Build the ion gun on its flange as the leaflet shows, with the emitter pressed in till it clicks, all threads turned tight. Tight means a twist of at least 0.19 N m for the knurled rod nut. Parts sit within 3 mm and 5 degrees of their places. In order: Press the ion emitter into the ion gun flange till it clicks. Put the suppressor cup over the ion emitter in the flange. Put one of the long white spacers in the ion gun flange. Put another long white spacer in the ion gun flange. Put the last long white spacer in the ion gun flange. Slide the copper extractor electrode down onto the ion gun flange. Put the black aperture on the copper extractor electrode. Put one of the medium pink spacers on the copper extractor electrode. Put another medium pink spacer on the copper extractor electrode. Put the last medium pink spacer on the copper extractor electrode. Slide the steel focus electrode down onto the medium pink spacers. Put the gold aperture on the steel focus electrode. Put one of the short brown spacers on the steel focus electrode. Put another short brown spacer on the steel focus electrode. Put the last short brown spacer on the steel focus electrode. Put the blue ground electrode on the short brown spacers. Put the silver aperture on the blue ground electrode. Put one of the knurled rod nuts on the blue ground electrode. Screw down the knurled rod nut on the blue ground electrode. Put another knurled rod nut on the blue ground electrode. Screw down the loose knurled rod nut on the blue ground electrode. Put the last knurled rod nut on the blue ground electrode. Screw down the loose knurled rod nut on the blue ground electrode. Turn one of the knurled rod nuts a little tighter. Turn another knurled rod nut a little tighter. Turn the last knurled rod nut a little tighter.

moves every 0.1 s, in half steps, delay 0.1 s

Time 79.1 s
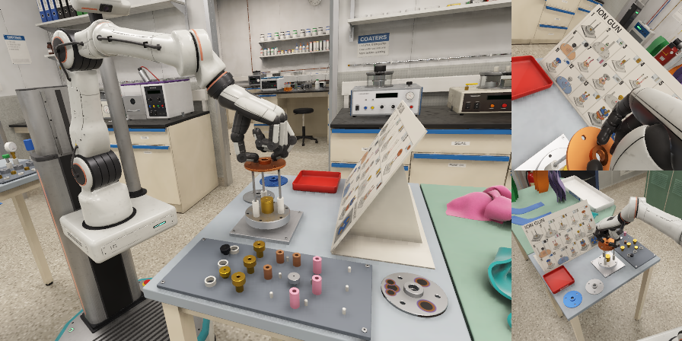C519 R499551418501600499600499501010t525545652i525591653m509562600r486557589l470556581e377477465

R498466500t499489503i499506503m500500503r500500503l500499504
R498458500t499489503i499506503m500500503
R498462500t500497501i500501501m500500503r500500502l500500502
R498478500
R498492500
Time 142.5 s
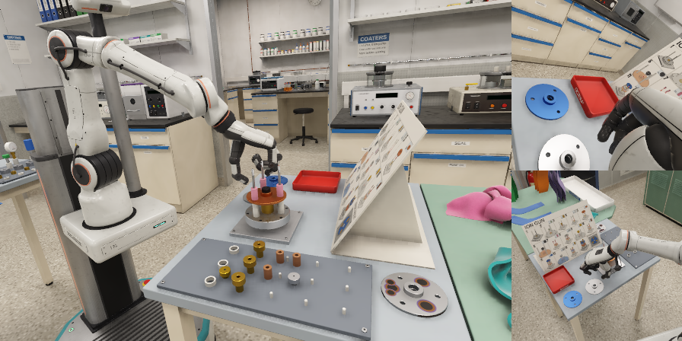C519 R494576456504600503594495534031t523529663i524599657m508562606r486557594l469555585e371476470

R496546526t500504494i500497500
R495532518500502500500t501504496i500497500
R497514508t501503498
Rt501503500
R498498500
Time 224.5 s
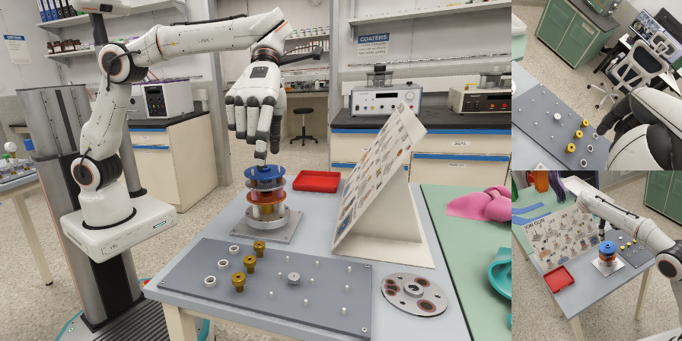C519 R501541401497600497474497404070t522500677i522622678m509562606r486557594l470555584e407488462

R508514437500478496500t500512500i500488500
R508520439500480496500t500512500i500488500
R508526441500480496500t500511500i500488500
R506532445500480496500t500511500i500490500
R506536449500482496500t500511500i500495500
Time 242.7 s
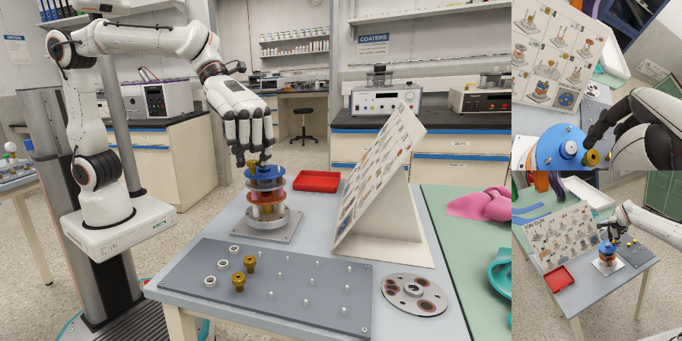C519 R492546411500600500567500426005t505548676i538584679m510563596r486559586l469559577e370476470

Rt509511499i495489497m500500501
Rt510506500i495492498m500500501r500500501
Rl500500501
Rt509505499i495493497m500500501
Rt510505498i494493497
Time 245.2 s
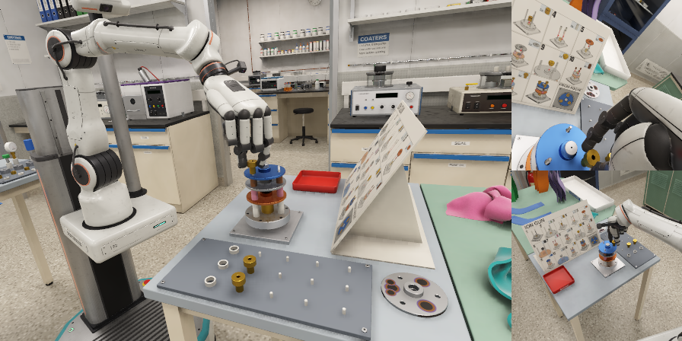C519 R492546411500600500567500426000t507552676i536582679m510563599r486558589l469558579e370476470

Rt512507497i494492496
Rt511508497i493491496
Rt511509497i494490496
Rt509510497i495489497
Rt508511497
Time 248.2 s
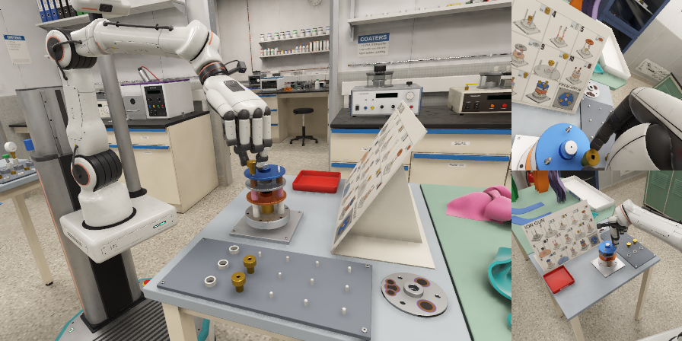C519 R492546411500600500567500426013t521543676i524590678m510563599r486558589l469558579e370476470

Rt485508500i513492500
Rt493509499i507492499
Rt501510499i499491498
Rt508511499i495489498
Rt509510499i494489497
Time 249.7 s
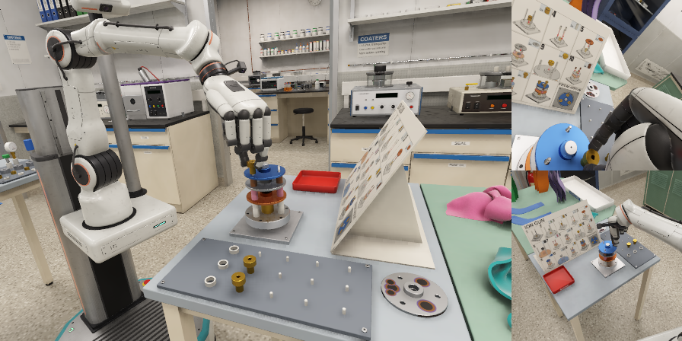C519 R492546411500600500567500426006t520547676i524586679m510563599r486558589l469558579e370476470

Rt500495499i499504499
Rt498495500i501504500
Rt492498500i507501500
Rt486503500i513497500
Rt485508500i515493500
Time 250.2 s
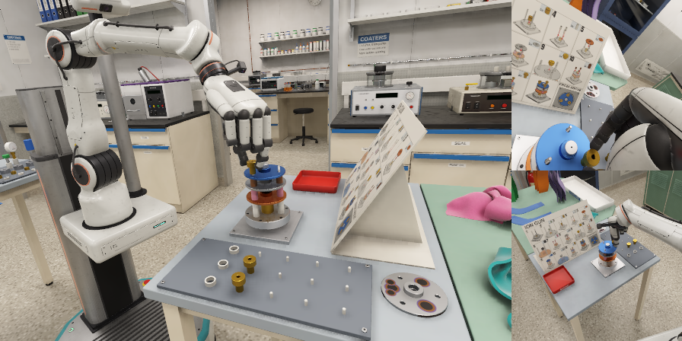C519 R492546411500600500567500426013t518542676i525590678m510563599r486558589l469558579e370476470

Rt490509500i510492500
Rt498509500i502491499
Rt506510499i496490498
R498500500t509511499i494489497
Rt509506500i495492498
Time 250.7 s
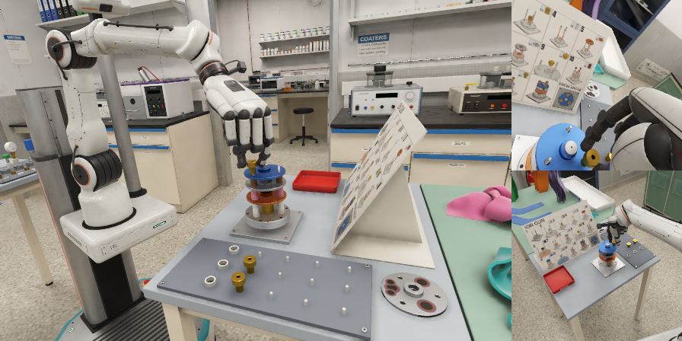C519 R492546411500600500567500426000t506554676i538580678m510563599r486558589l469558579e370476470

Rt509505499
Rt510505499i495493497
Rt511505498i494493496
Rt512506498i493493496
Rt513507497i493492496
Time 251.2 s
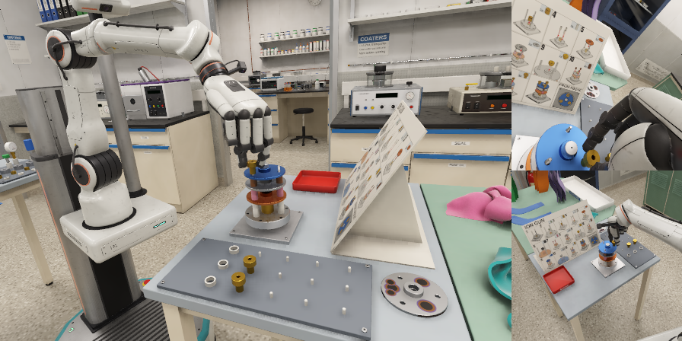C519 R492546411500600500567500426000t509552676i534582679m510563599r486558589l469558579e370476470

Rt513508497i494491496
Rt512510497i495489497
Rt510511497
Rt503499500i498500500
Rt501496499i500503499
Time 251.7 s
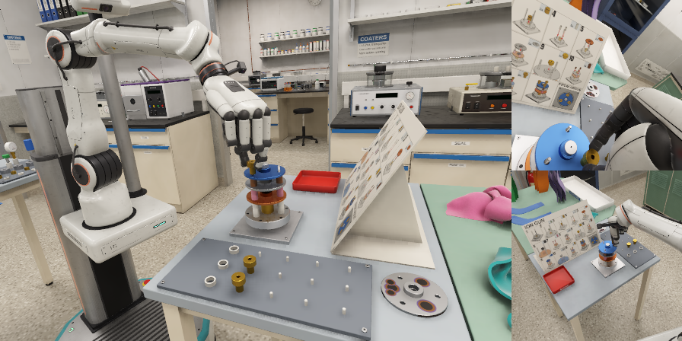C519 R492547411500600500567500426007t521547676i523587679m510563599r486558589l469558579e370476470

Rt499495499i500504499
Rt495497500i505502500
Rt489501500i511498500
Rt485506500i515494500
Rt486509500i512492500
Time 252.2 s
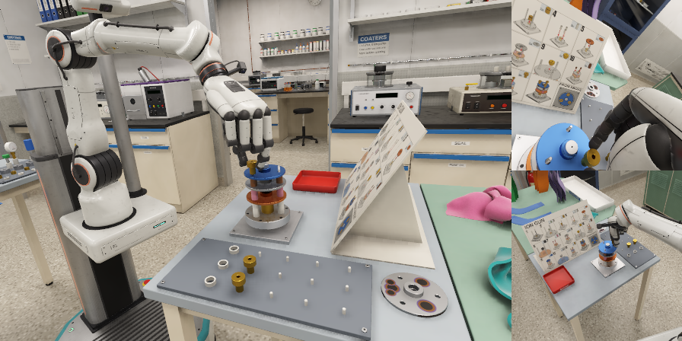C519 R492547411500600500567500426013t516542676i528590679m510563599r486558589l469558579e370476470

Rt494509500i505492499
Rt503510499i498490498
Rt509511499i494489497
Rt510506500
Ri495493498
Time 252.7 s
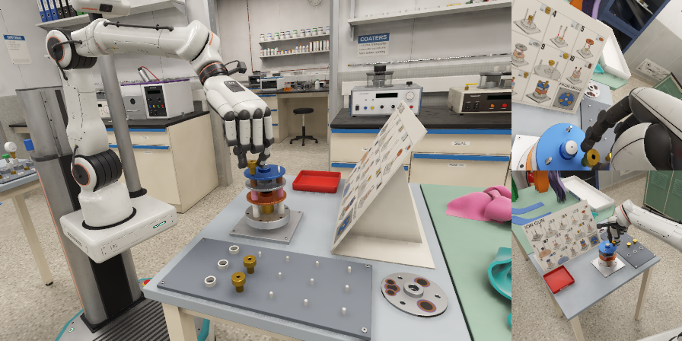C519 R492547411500600500567500426000t506554676i538579678m510563599r486558589l469558579e370476470

Rt509505499
Rt510505498i495493497
Rt511506498i494493497
Rt512507497i493493496
Rt512508497i493492496
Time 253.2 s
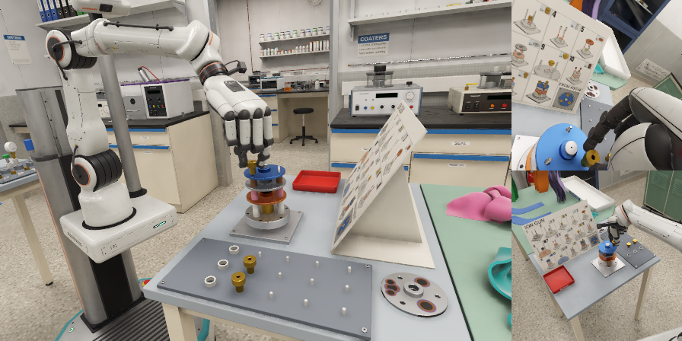C519 R492547411500600500567500426001t511550676i533583679m510563599r486558589l469558579e370476470

Rt511509497i494490497
Rt510510497i496489497
Rt504499500i497500500
Rt502497499i499502499
Rt501495499i500504499
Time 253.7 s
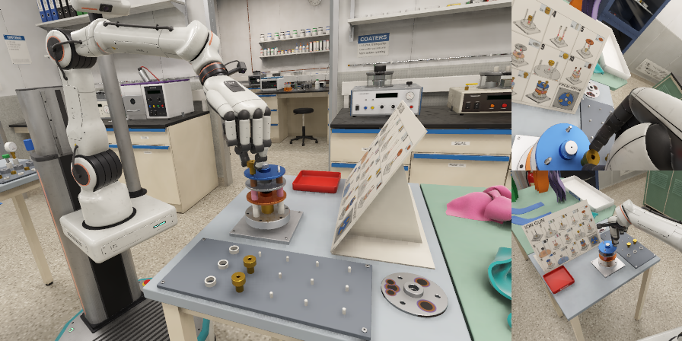C519 R492547411500600500567500426008t521546676i523587679m510563599r486558589l469558579e370476470

Rt498497500i503503500
Rt491499500i508500500
Rt485505500i513496500
Rt485508500i514492500
Rt491509500i508492500
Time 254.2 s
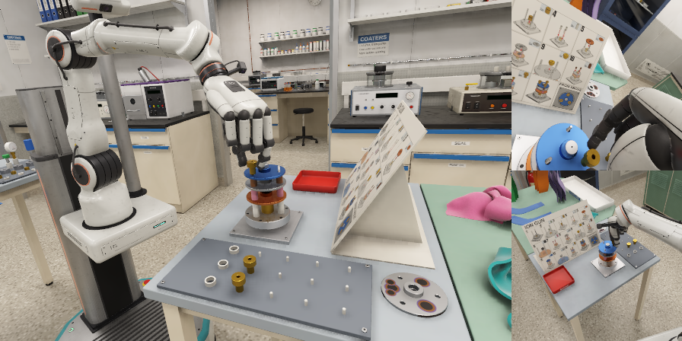C519 R492547411500600500567500426011t512543676i531589678m510563599r486558589l469558579e370476470

Rt500509500i501491499
Rt507511499i495489497
Rt509510499i494489497
Rt509506500i495492498
Rt509505499i495493497
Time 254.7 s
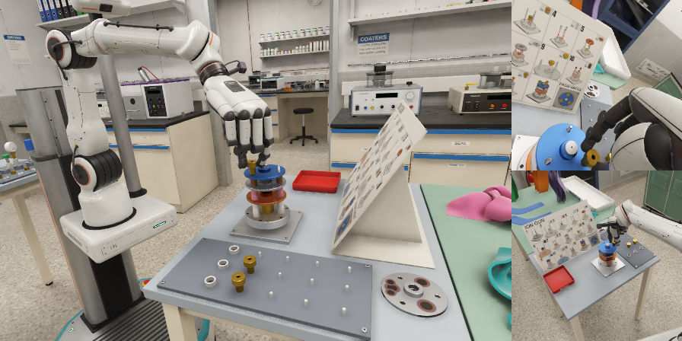C519 R492547411500600500567500426000t506554676i537580678m510563599r486558589l469558579e370476470

Rt510505499i495493497
Rt511505498i494493497
Rt513506498i494492497
Rt513507497i493492496
Rt513509497i494490496
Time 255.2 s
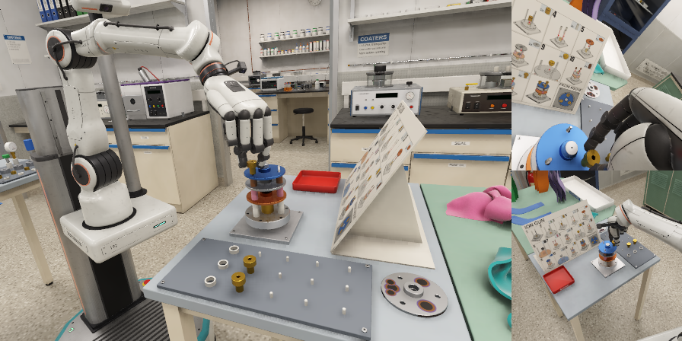C519 R492547411500600500567500426003t511549676i531584679m510563599r486558589l469558579e370476470

Rt511511497i495489496
Rt508511497
Rt501498499i498501499
Rt500495500i500504500
Rt498495500i501504500
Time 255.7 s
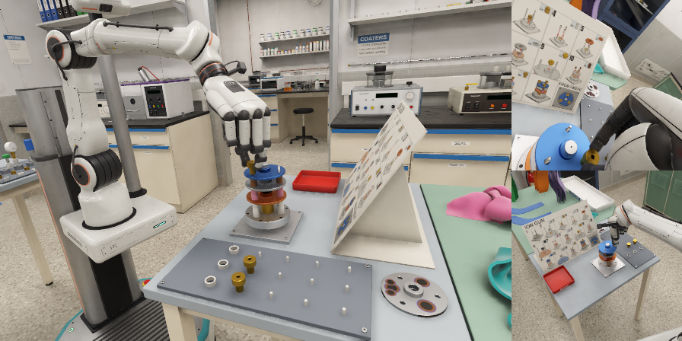C519 R492547411500600500567500426008t522546676i522587678m510563599r486558589l469558579e370476470

Rt494498500i506501500
Rt487502500i511497500
Rt484507500i514493500
Rt488509500i511492500
Rt497509499i504492499
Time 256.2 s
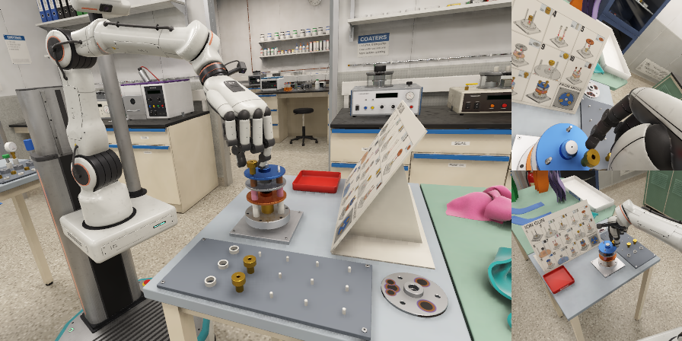C519 R492547411500600500567500426009t509545677i534587679m510563599r486558589l469558579e370476470

Rt505510499i497490498
Rt509511498i494489497
Rt509506500i495492498
Ri496493498
Rt510505499i496493497
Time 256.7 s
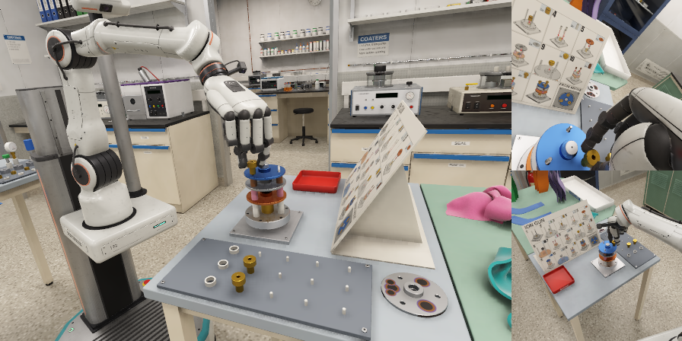C519 R492547411500600500567500426000t507554676i536580679m510563599r486558589l469558579e370476470

Rt510505498i494493496
Rt511506497i493493496
Rt512507497i493492496
Rt512508497i494491496
Rt511509497i495490497
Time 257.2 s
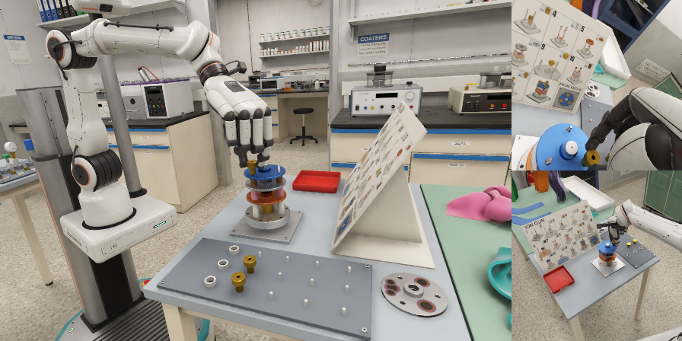C519 R492547411500600500567500426004t513549676i529585678m510563599r486558589l469558579e370476470

Ri497489497
Rt504499500i498500500
Rt502497500i499503500
Rt501496500i499504500
Rt496497500i503502500
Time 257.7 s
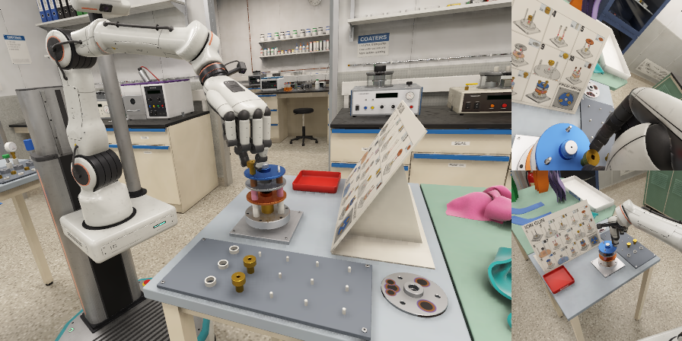C519 R492547411500600500567500426010t521545676i523588679m510563599r486558589l469558579e370476470

Rt490500500i510499500
Rt485505500i515495500
Rt486508500i514492500
Rt493509500i507492499
Rt502510499i499491498
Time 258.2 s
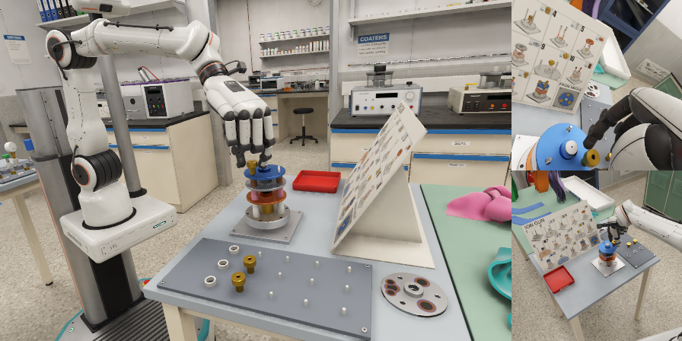C519 R492547411500600500567500426006t506547676i538585679m510563599r486558589l469558579e370476470

Rt508511499i494489497
Rt509510498i494489497
Rt509506499i495492497
Rt510506499i495493497
Rt510505499i494493497
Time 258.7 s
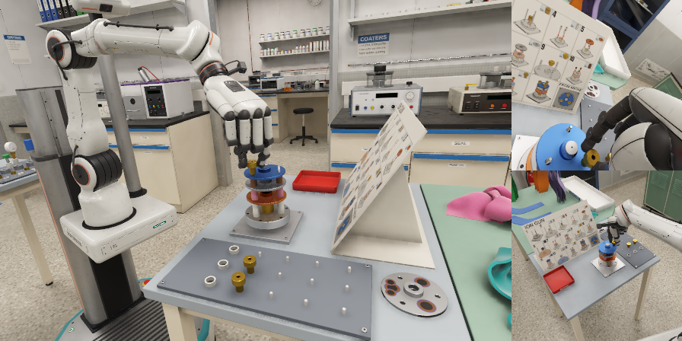C519 R492547411500600500567500426000t507553676i537580679m510563599r486558589l469558579e370476470

Rt512506498i494493497
Rt512506497i493492496
Rt513508497i493491496
Rt512509497i494490496
Rt510511497i496489497
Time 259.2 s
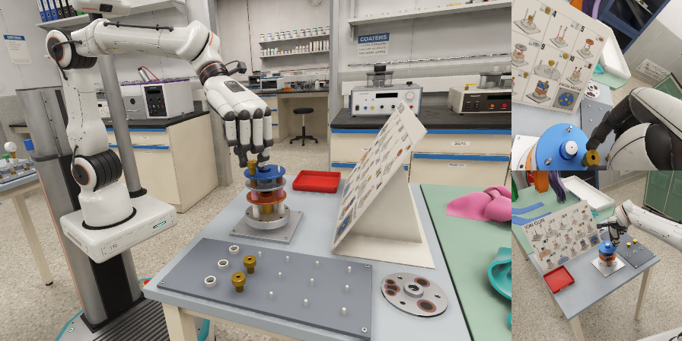C519 R492547411500600500567500426006t515548676i528586679m510563599r486558589l469558579e370476470

hold
Rt501497500i499501500
Rt500495500i500504500
Rt498495499i502504499
Rt492498500i507501500
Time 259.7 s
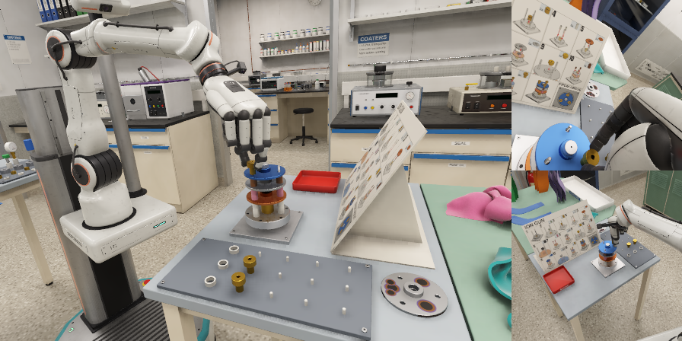C519 R492547411500600500567500426010t522545676i522588679m510563599r486558589l469558579e370476470

Rt486503500i513497500
Rt484508500i514493500
Rt490509500i510492500
Rt498509500i502491499
Rt506510499i496490498
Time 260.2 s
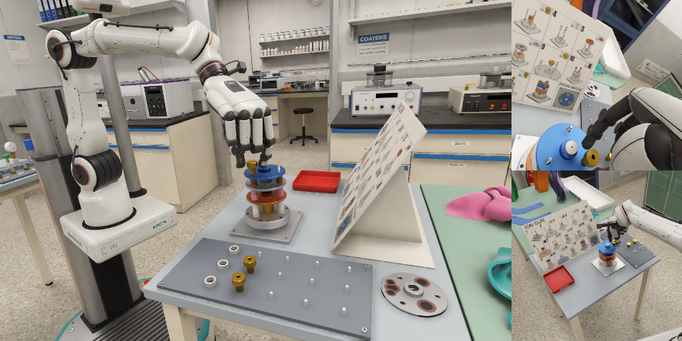C519 R492547411500600500567500426004t504549676i539584679m510563599r486558589l469558579e370476470

Rt509511499i494489497
Rt509506500i495492498
Rt509505499i495493497
Rt510505499i495493497
Rt510505498i494493497
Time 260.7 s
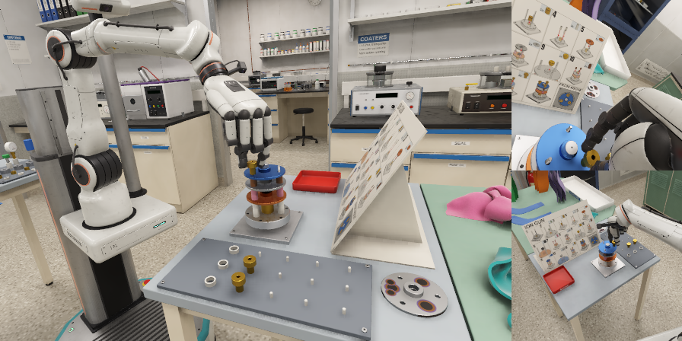C519 R492546411500600500567500426000t508553677i536580679m510563599r486558589l469558579e370476470

Rt512506497i494493496
Rt512507497i493492496
Rt512508497i494491496
Rt511510497i495490497
Ri497489497
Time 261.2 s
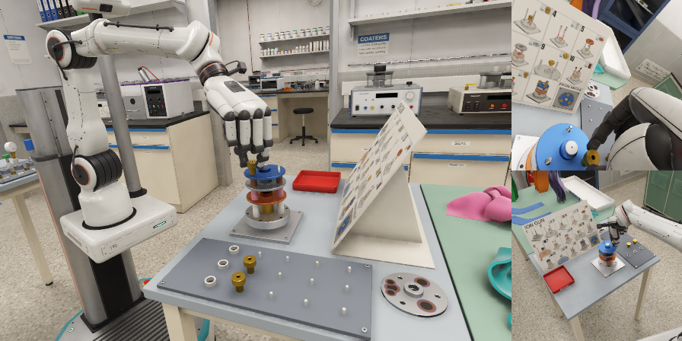C519 R492547411500600500567500426006t516547676i526586679m510563599r486558589l469558579e370476470

Rt504499500i498500500
Rt501496499i499503499
Rt500496499i500503499
Rt495498500i505502500
Rt489501500i511498500
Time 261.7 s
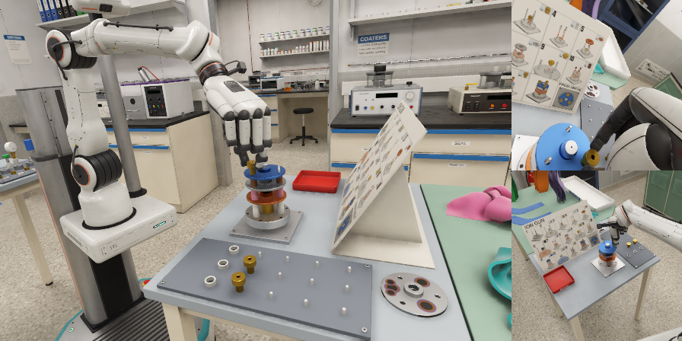C519 R492547411500600500567500426012t521543676i522589678m510563599r486558589l469558579e370476470

Rt485506500i515494500
Rt487508500i513492500
Rt494509500i505492500
Rt503510499i498491498
Rt509511499i494489497
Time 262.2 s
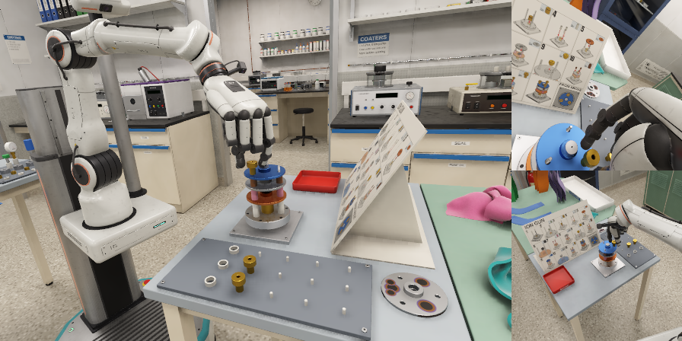C519 R492547411500600500567500426002t504550676i540582679m510563599r486558589l469558579e370476470

Rt510507500
Ri495492498
Rt510506499i495492497
Rt511506498i494492496
Rt512506497i493492496
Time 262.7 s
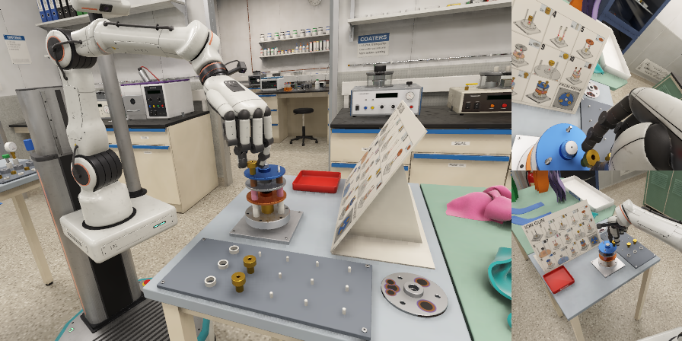C519 R492546411500600500567500426000t507552677i536582679m510563599r486558589l469558579e370476470

Rt512507497i493492496
Rt511508497i493491496
Rt510510497i495490496
Rt509510497i496489497
R498498500t503499500i497500500
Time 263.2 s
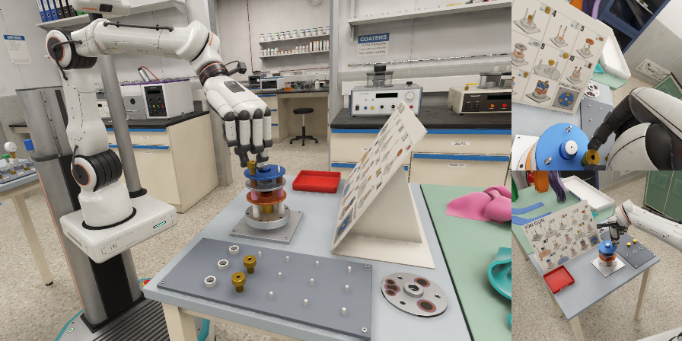C519 R492547411500600500567500426006t518548676i525586678m510563599r486558589l469558579e370476470

Rt501496500i498502500
Rt500495500i500504500
Rt498497500i503503500
Rt492500500i509500500
Rt486504500i514496500
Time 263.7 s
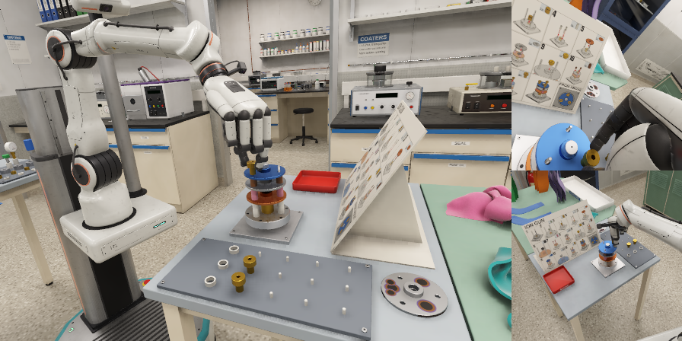C519 R492547411500600500567500426013t521543676i523590679m510563599r486558589l469558579e370476470

Rt485508500i514492500
Rt491509499i508492499
Rt499510499i500491498
Rt507510499i495490498
Rt509510499i494489498
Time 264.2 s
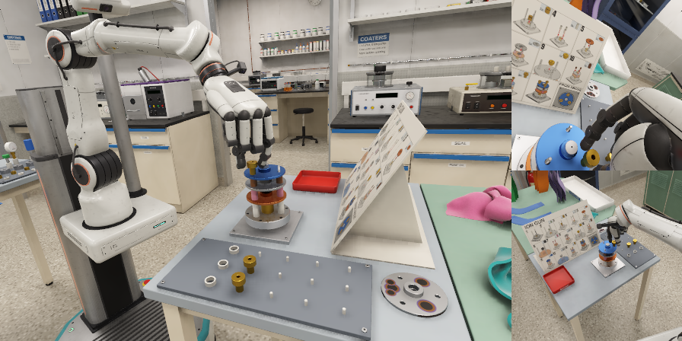C519 R492547411500600500567500426000t504552676i539580678m510563599r486558589l469558579e370476470

Rt509505500i495493498
Rt509505499
Rt510505499i495494497
Rt511506498i494493497
Rt512506497i493493496
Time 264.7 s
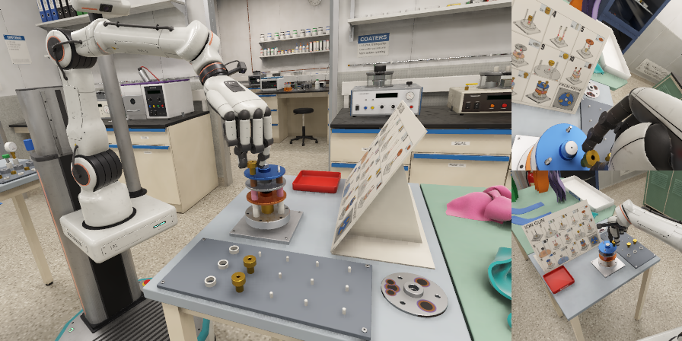C519 R492547411500600500567500426000t508552676i535581679m510563599r486558589l469558579e370476470

Rt513507497i494492496
Rt512509497i494491496
Rt511510497i495490497
Rt509511497
Rt503499500i498501500
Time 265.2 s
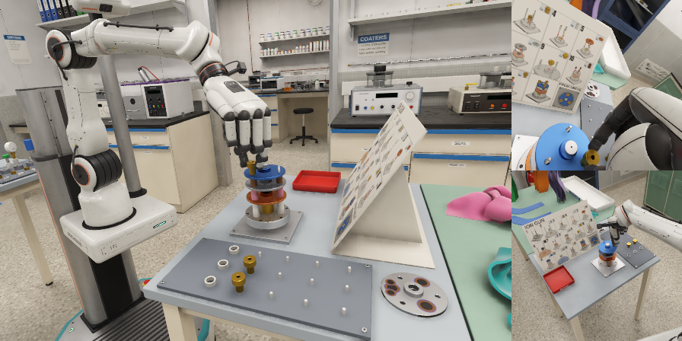C519 R492547411500600500567500426007t518546676i524586679m510563599r486558589l469558579e370476470

Rt501496500i500503500
Rt500496499i502503499
Rt494498499i506501499
Rt488502500i512498500
Rt484507500i514494500
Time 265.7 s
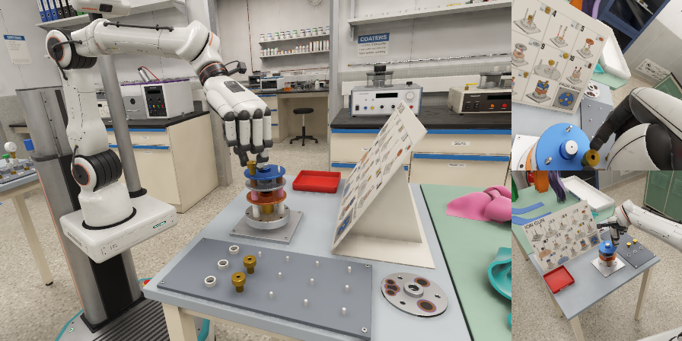C519 R492547411500600500567500426013t519543676i525590678m510563599r486558589l469558579e370476470

Rt488509500i511492500
Rt497509500i504492499
Rt505510499i497490498
Rt509511499i494489498
Rt510506500i495492498
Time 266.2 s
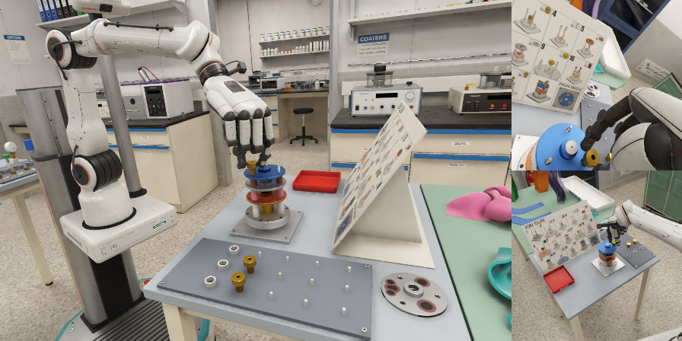C519 R492547411500600500567500426000t505553676i539580678m510563599r486558589l469558579e370476470

Ri495492497
Rt510506499i495493497
Rt510506498i494493497
Rt511507497i494492496
Rt511507497i494491496
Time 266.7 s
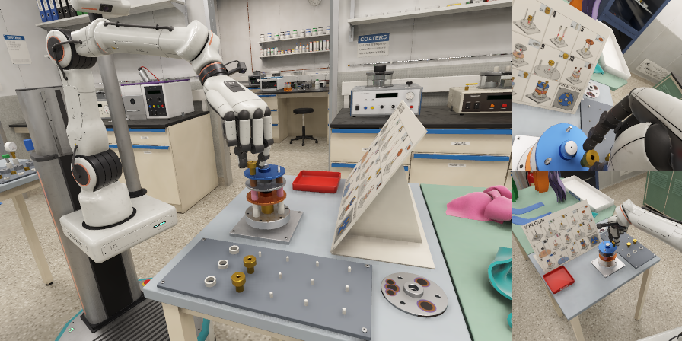C519 R492547411500600500567500426001t510551677i533583679m510563599r486558589l469558579e370476470

Rt511509496i494491496
Rt510510497i494490497
Rt509511497
Rt503499500i497500500
Rt501496500i499503500
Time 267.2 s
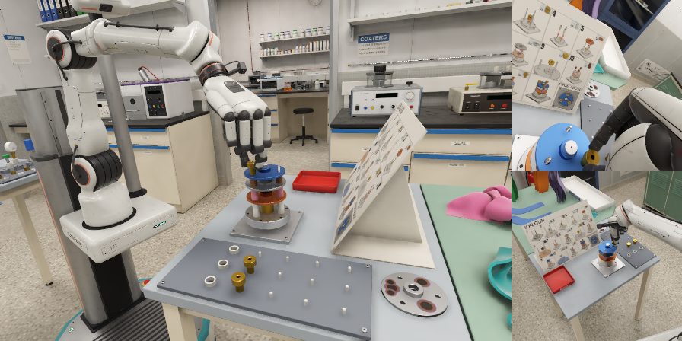C519 R492547411500600500567500426007t520547676i523586679m510563599r486558589l469558579e370476470

Rt500495499i500504499
Rt497497499i504503499
Rt490501500i510500500
Rt485506500i514495500
Rt485508500i513492500
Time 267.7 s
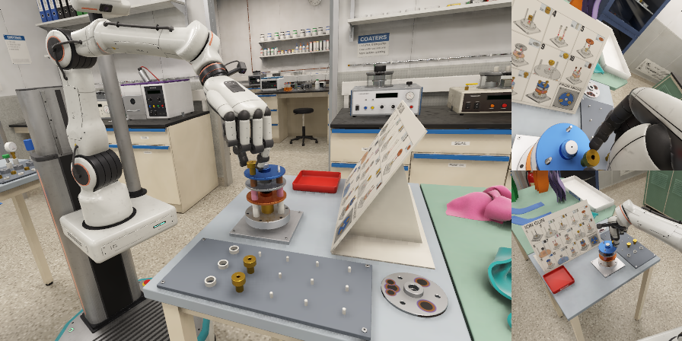C519 R492547411500600500567500426013t517542676i527590678m510563599r486558589l469558579e370476470

Rt493508500i507492500
Rt502509500i500491499
Rt508511499i495489497
Rt509510499i494489497
Rt509506499i495493497
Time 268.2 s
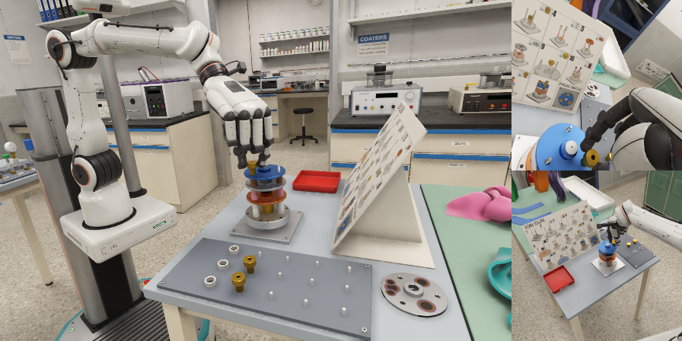C519 R492547411500600500567500426000t506554676i538579678m510563599r486558589l469558579e370476470

Rt509505499i495493497
Rt511505499i495493497
Rt512505498i494493497
Rt512506498i493493497
Rt513508497i493492496
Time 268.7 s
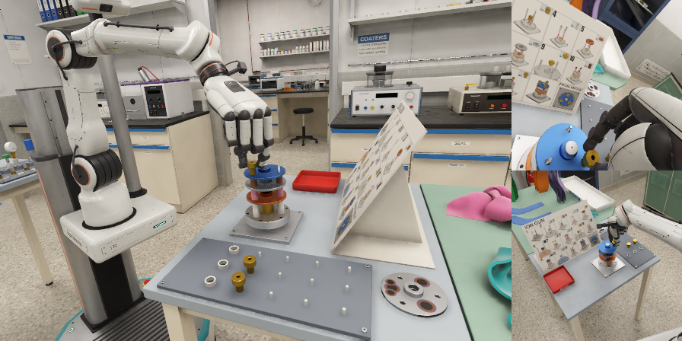C519 R492547411500600500567500426001t510551676i533583679m510563599r486558589l469558579e370476470

Rt512509497i494490496
Rt511511496i496489496
hold
R498498502t502498500i499501500
Rt500495500i500504500
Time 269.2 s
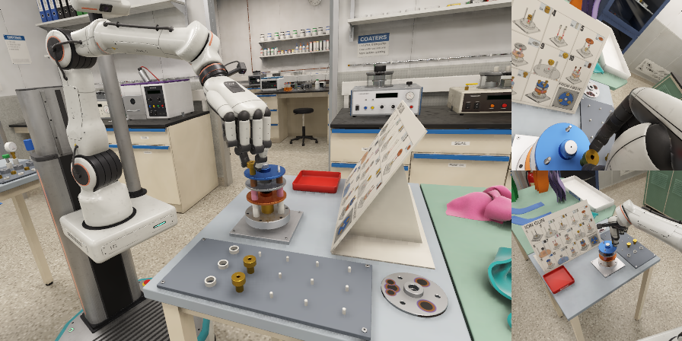C519 R492547411500600500567500426007t522546676i522586678m510563599r486558589l469558579e370476470

Rt498496500i502504500
Rt492499500i507501500
Rt486504500i512497500
Rt484508500i514493500
Rt490508500i510492500
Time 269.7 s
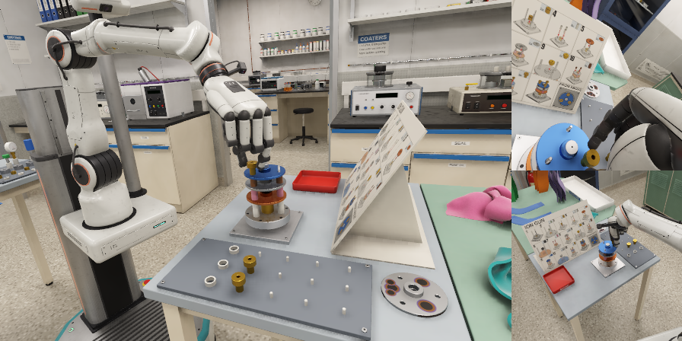C519 R492547411500600500567500426012t513543676i530589679m510563599r486558589l469558579e370476470

Rt498509499i502491499
Rt506510499i496489498
Rt509511499i494489497
Rt509506500i495492498
Rt510505499i496493497
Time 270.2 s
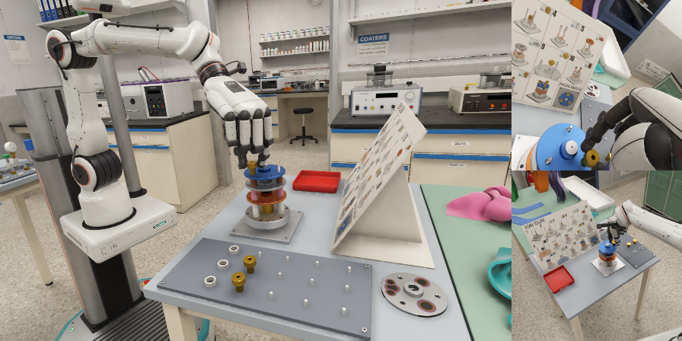C519 R492547411500600500567500426000t506554676i537579679m510563599r486558589l469558579e370476470

Ri495493497
Rt510505498i494493496
Rt511506497i493493496
Rt512507497i494492496
Rt511508497i494491497
